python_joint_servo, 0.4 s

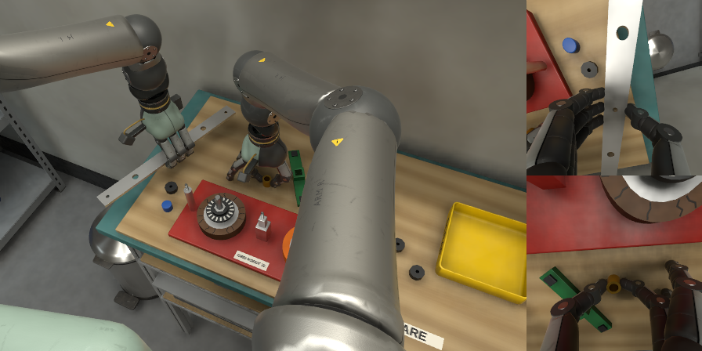R joints 81 10 -113 52 -64 6 61, 633 -120 30, 1 0 -100, 26 97 0, 14, tips 0 -17 144, 23 79 145, 0 14 146, -23 78 145. L joints 85 4 -116 45 -67 14 10, 652 96 71, -1 0 -100, 59 81 0, 26, tips 0 23 145, 23 -20 147, 0 -20 146, -23 -20 146. Torso joints 894. Base. Camera 80 -229 838, 57 12 -82, 16 -99 -4
right.servo_j([1.406, 0.166, -1.976, 0.915, -1.118, 0.112, 1.071])
right.gripper.move(0.014)
right.move_thumb(0.000, -0.017, 0.144)
right.move_index(0.023, 0.079, 0.145)
right.move_middle(0.000, 0.014, 0.146)
right.move_ring(-0.023, 0.078, 0.145)
left.servo_j([1.476, 0.061, -2.023, 0.792, -1.173, 0.248, 0.172])
left.gripper.move(0.026)
left.move_thumb(0.000, 0.023, 0.145)
left.move_index(0.023, -0.020, 0.147)
left.move_middle(0.000, -0.020, 0.146)
left.move_ring(-0.023, -0.020, 0.146)
torso.move(0.894)
base.move(0.000, 0.000, 0.000)

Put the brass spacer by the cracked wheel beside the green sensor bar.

right.servo_j([1.410, 0.167, -1.977, 0.919, -1.121, 0.113, 1.064])
right.gripper.move(0.025)
right.move_thumb(0.000, -0.025, 0.144)
right.move_index(0.023, 0.081, 0.144)
right.move_middle(0.000, 0.021, 0.146)
right.move_ring(-0.023, 0.080, 0.144)
left.servo_j([1.477, 0.063, -2.022, 0.796, -1.174, 0.246, 0.173])
left.gripper.move(0.011)
left.move_thumb(0.000, -0.002, 0.134)
left.move_index(0.023, -0.004, 0.141)
left.move_middle(0.000, -0.005, 0.140)
left.move_ring(-0.023, -0.005, 0.141)
